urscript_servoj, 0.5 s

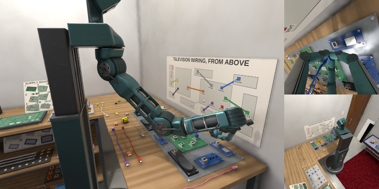R joints 37 41 72 67 -98 129, 585 -154 876, 10 46 -88, -73 -57 -39, 7, tips 0 -15 151, 3 2 148, -14 8 152. Torso joints 588. Base. Camera 97 -704 1294, 19 94 -28, 98 -22 -5
servoj([0.6397, 0.7161, 1.2594, 1.1686, -1.7174, 2.2438])
rq_move(244)
set_thumb([0.000, -0.015, 0.151])
set_index([0.003, 0.002, 0.148])
set_middle([-0.014, 0.008, 0.152])
set_torso([0.588])
set_base([0.000, 0.000, 0.0000])

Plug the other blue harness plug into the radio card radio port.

servoj([0.6244, 0.7276, 1.2290, 1.1470, -1.7037, 2.2313])
rq_move(255)
set_thumb([0.000, 0.004, 0.140])
set_middle([0.010, -0.007, 0.135])
set_base([0.000, 0.000, -0.0002])
